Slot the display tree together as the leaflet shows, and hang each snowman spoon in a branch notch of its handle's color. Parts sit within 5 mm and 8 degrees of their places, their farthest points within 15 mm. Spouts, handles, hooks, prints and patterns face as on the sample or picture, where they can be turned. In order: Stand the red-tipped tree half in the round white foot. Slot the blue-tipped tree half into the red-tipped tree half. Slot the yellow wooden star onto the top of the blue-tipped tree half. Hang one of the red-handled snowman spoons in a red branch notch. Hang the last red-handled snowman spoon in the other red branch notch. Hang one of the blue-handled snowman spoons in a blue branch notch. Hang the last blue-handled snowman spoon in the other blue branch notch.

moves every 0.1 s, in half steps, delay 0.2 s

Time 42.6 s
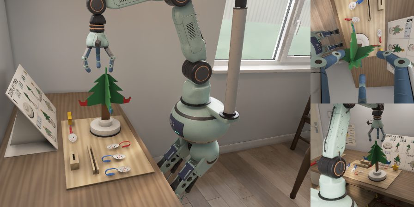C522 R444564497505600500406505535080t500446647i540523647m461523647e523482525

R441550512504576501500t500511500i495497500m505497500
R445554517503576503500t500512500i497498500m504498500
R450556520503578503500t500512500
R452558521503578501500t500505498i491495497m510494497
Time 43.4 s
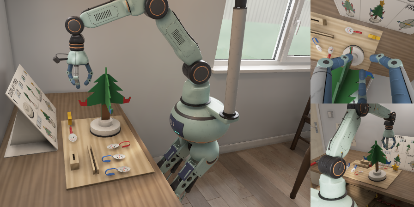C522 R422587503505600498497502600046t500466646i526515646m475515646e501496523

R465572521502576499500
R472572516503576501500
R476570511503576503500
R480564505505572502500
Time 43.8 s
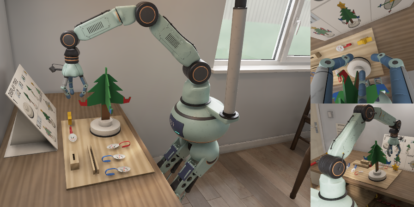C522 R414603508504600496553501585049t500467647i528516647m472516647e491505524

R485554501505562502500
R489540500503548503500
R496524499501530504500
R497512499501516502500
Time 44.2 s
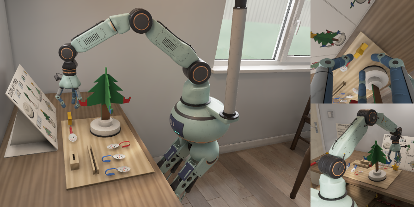C522 R410616509501600499587500548050t500467647i529516646m472516647e486512523

R499504498
hold
hold
hold
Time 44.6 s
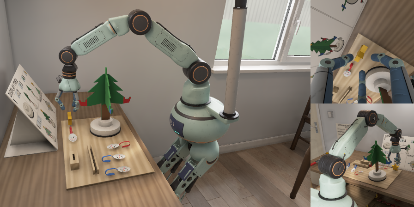C522 R409619509500600499592501538050t500467647i529516646m472516647e485514523

R500504500t500502499i498499499m502499499
R500512500502500499500t500508497i491495497m509495497
R500522500t500502499i498499499m502499499
R500532500t500507499i492496498m508495498
R501538502501500497500t500500502i501501502m499501502
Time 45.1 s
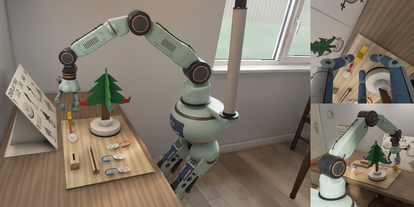C522 R409622509500600500592500538039t500472645i524513645m477513645e484515522

R501538502t500503499i495497499m505497499
R500536500502500499500t500498501i503502502m498502502
R500534500502500499500i502501501m498501501
R500528500
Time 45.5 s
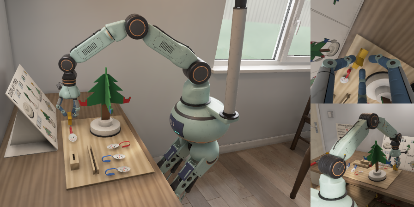C522 R409629509501600501592499538035t500474646i522513645m478512645e482519522

R500522500
R500512500500500500500
hold
hold
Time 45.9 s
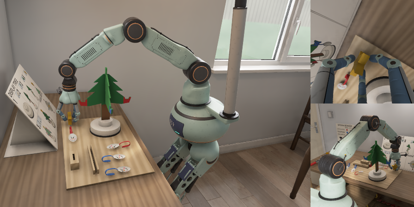C522 R409634509501600501592498538040t500472646i524514646m476514647e480522522

Rt500505500i496498500m504498500
hold
Rt500505500i496498500m504497500
Rt500505500i496498500m504497500
Rt500505500i496498500m504497500
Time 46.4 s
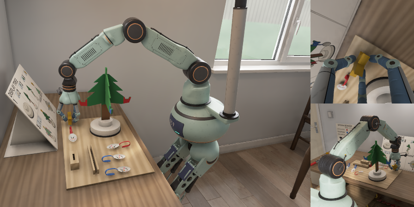C522 R409635509502600501592498538034t500475646i522513646m478513647e479523521

Rt500499500i496498500m505498500
Rt500499500i496497500m505498500
Ri496497500m505498500
Ri496497500m505497500
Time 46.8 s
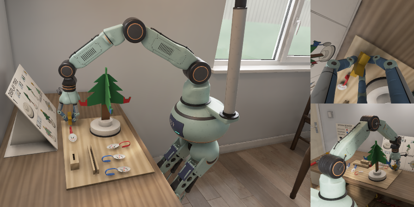C522 R409635509501600501592498538026t500478647i518511646m483510647e479523521

Ri496498500m505497500
Ri496498500m505497500
Ri496498500m505497500
Ri495497500m500499500
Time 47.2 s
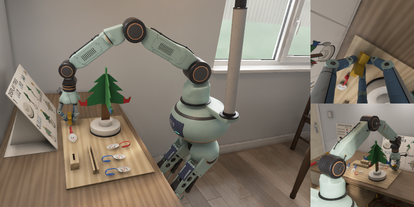C522 R409635509502600501592498538019t500477647i514508647m488507647e479523522

Rm499500499
Ri495497499
Ri495496499
Rt500502499i498498499m501499500
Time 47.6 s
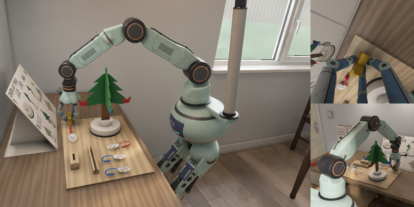C522 R409635509502600501592498538015t500476647i509506647m490506647e479523522

Rt500509497i492494495m509495496
Rt500515494i485490489m516490490
Rt500518492i481487485m519488487
Rm516489488
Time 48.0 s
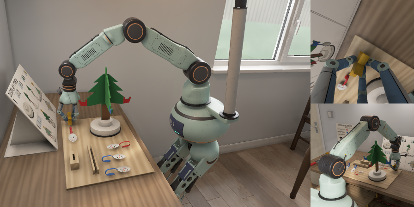C522 R409635509502600501592498538012t500477647i507505647m491506646e479523522

Rt500517492i483487487m517489488
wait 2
R500496500
R500488500
R502470499500496500500
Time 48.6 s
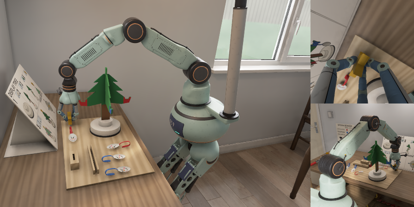C522 R409635509502600501592498538008t500478647i505505646m494505645e479523521

R504454499500492500500
R508436497499480503500
R514424497498464505500
R520416497497448510500
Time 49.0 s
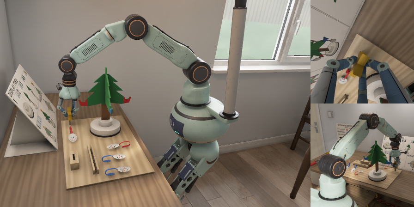C522 R410625509501600501589499546008t500478647i505505646m494505645e483516522

R527416497498436511500
R530416496500430513500
R530416496501428515500
R533414497503426516500
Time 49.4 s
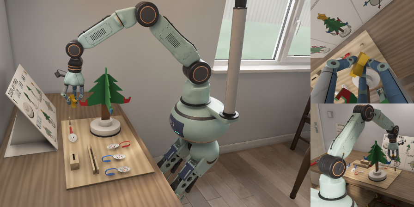C522 R414609508493600498565506576008t500478647i505505646m494505645e492505523

R535416496506426517500
R534418494506426517500
R534418494509426518500
R535420496511428519500t500518492i484488488
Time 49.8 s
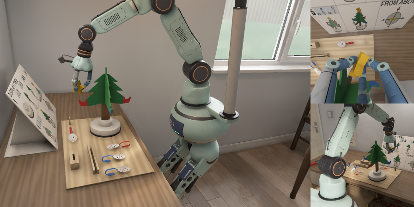C522 R421590507482598494514509599008t500478647i505505646m494505645e507491526

R536422494513428519500
R537424496516428520500
R537428497516428520500
R539432497518428521500
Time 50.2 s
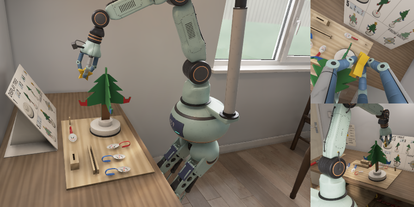C522 R429573506472596490459498591008t500478647i505505646m494505645e523481529

R541438496521430522500
R544448497521430524500
R545460497524430526500
R547476496526430527500
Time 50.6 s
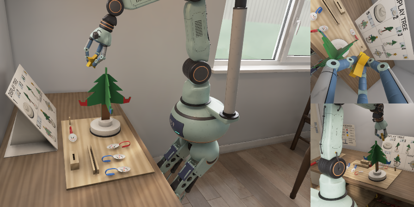C522 R437558505463592485421477556008t500478647i505505646m494505645e540475532

R549488493528432526500
R547502494530436525500
R545512495528440526500
R537516496524452519500
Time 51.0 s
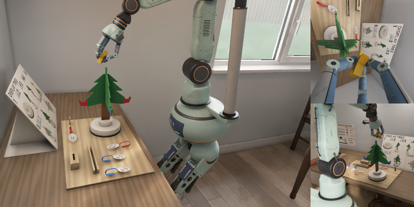C522 R447553504453586481412453504008t500478647i505505646m494505645e556473536

R527514497517466513500
R514510497512480509500
R506506498
R502502499502498499500
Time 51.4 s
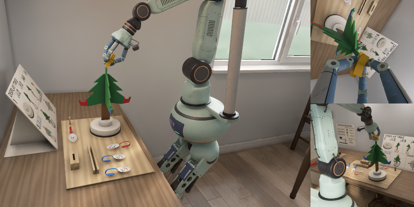C522 R454556503448583478424444468008t500478647i505505646m494505645e565473538

hold
R500500500500500500500t500518491i485488489
hold
hold
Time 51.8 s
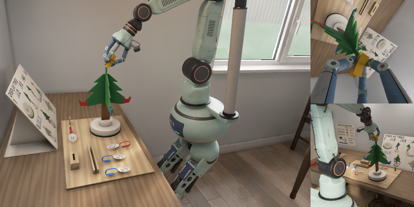C522 R455557503448583478425444466008t500478647i505505646m494505645e565473539

R497504499t500517492i482488486
R496508499499500498500
R496508499
R496508499499500498500
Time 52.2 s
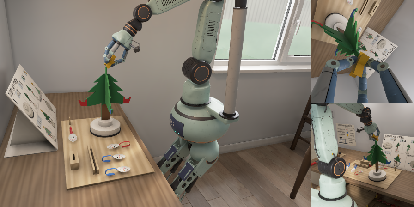C522 R455557503448583478425444466008t500479646i505505646m494505645e565473539

R497508499
R499508498
R497504499
R495502498
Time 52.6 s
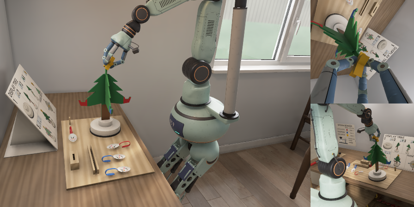C522 R454559502449583478424444466008t500479646i505505646m494505645e563473538

R492500496502500495500
R490500495504500488500
R487500494509500478500
R487500494513500470500
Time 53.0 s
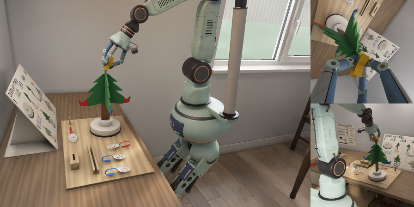C522 R453559502453586479422448465008t500479646i505505646m494505645e560473537

R487502494515500465500
R487502494515500465500
R485502495515500465500
R487504494515500465500
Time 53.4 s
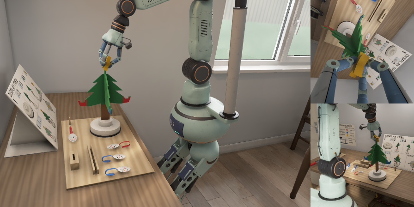C522 R451560501472595488413470461008t500479646i505505646m494505645e550473534

R488506496514500467500
R490508495513500472500
R492508496509500482500
R495508498504500492500
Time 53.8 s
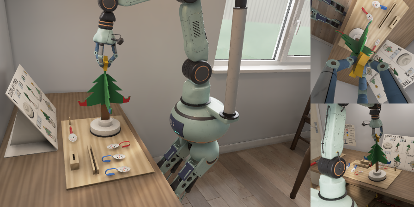C522 R449560500497600499409497460008t500478646i505505645m494505645e534477529

hold
hold
hold
R500506500498500501500
R503510501496500501500
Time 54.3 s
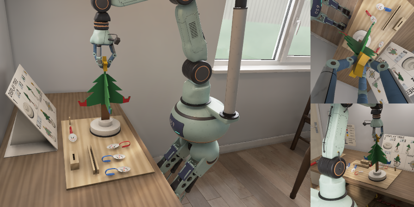C522 R449561500503600502409504460008t500478646i505505645m494505645e527480527

R504514505494500502500
R506516506495502504500
R506520504
R503522501
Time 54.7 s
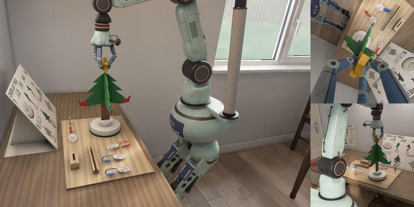C522 R450563501503600500408502460008t500478646i505505645m494505645e528479527

R500520500
R500516500498500501500
R500506500
R500500500
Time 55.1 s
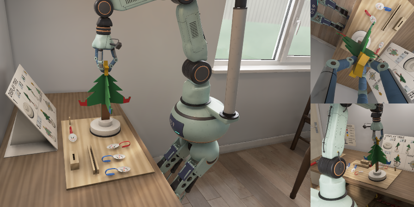C522 R450566501502600499408501461008t500478646i505505645m494505645e529479528

hold
hold
hold
Rt500515493i484489488
Rt500507498i493494495m506495496
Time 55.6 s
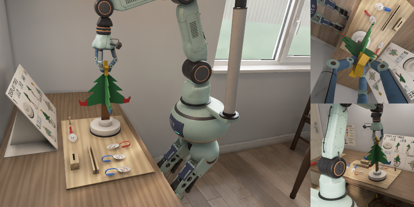C522 R450566501502600498408501461008t500478646i505505645m494505645e529479528

Rt500483506i520509507m481510507
Rt500462507i550526507m454525508
Rt500448502i557531504m446530505
Rt500460497i544525498m452527497
Rt500475494i527516493m470517493
Rt500486495i515509494m484509494
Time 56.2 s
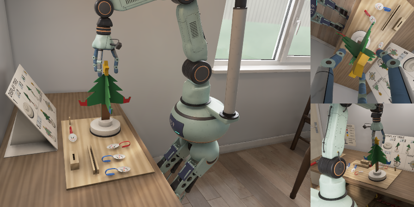C522 R450566501502600498408501461116t500431651i556532652m445532653e529479528

hold
R500498500t500503499i499500498m502499498
R500492500t500515499i491495499m509495499
R500480500m510494500
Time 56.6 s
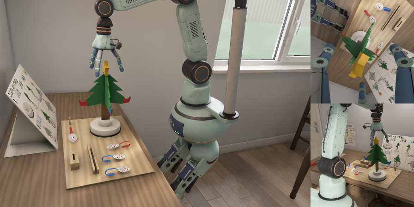C522 R450566501502600498408501461142t500418647i570540647m430541647e529479528

R499462498t500511499i491494499m509494499
R498448494499500498500t500506500i491494500m510494500
R497444480497500491500t500504500i490494500m510494500
R494450464497500484500t500504500i489494500m511494500
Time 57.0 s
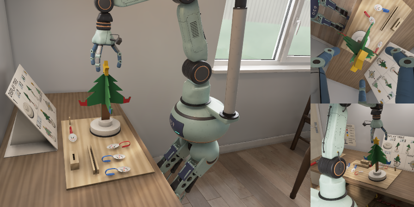C522 R450560501502600498408501461118t500434646i558534647m442534647e530478528

R490474442496496478500t500505500i490494500m510494500
R490498423495490474500t500507500i490494500m510494500
R487524415498484475500t500508500i489494499m511494499
R487542415502476480500t500509500i489494495m511494495
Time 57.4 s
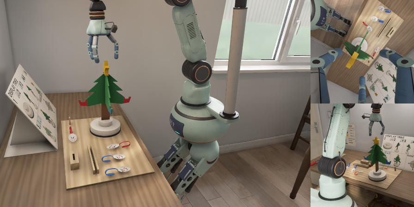C522 R449551491515599496410512459095t500439647i546527647m454526647e523481525

R488556419503466490500t500509500i489494491m511494491
R489568426503460497500t500509500i492495491m508495491
R489576432502458499500t500511495i496498494m504498494
R489582438500456500500t500512492i497498495m503498495
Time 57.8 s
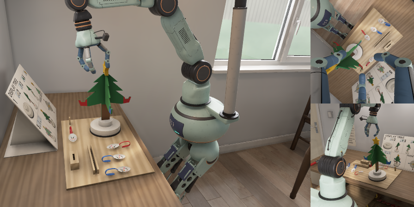C522 R447561473526596502423523441067t500450647i533519640m467519640e508493514

R491586444497458499500t500512489
R494590447495458498500t500505495
R500590451492460501500t500503496i500500499m500500499
R506592456491460503500t500501498
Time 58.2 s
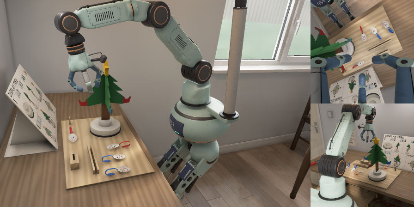C522 R445579460526596511446524419051t500465637i528516634m472516634e501504503

R513592464490460508500t500502500i496498498m504498498
R517592471489458512500t500499501i500501500m500501500
R528590482489458512500t500501499i499500500m501500500
R535584498489458510500i502501501m498501501
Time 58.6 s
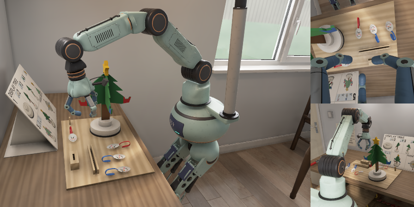C522 R446600451519597512473516405048t500466636i527516633m473516633e499511496

R545580514487460505500t500501498
R551576531487464500500
R551568543490472497500
R551560548492476494500
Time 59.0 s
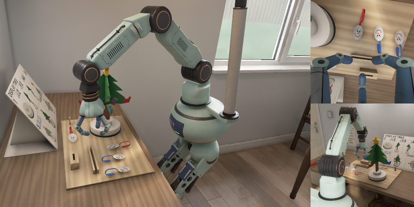C522 R455619452511599507504507400049t500467634i528516634m472516634e502508495

R544546542494482494500
R535534534495488493500
R521520522
R508508512499498498500
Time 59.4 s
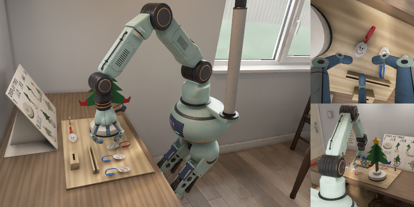C522 R465631461514599503521501402050t500467634i528516634m472516634e503506498

R503502503
hold
hold
hold
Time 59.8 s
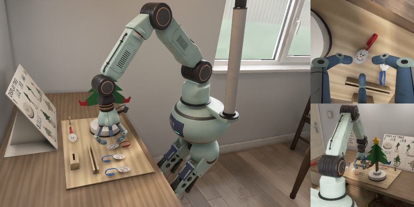C522 R467633464515599503522499403050t500467634i528516634m472516634e502505498

R500506500t500501499i500500499m500500499
R503510501
R504518501499500498500
R504524501
R504528501499502498500
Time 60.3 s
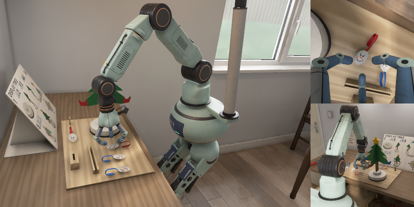C522 R468634464515599503522499403049t500468633i528516633m472516633e502506498

R504526501
R504520501
R502514499
R502508499
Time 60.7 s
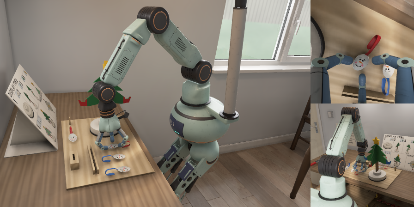C522 R469640464517599503522499402049t500468633i528516633m472516633e500509497

hold
hold
Rt500504500i495497500m505497500
hold
hold
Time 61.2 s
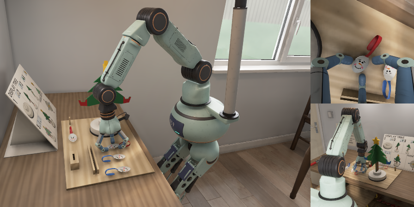C522 R469642464517599502522499402049t500468633i528516633m472516633e499510496

Ri495497500m505497500
Rt500507500i495497500m505497500
Ri495497500m505497500
Rt500501499i499499499m501499499
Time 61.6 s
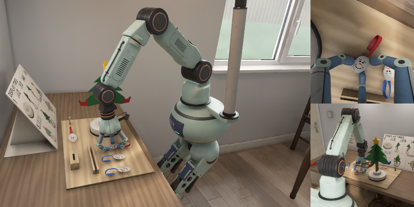C522 R469642464517599502522499402038t500472633i523513633m477513633e499510496

Rt500502497i496497497m503497497
R500504500t500503497i495497496m505496496
hold
Ri497498499
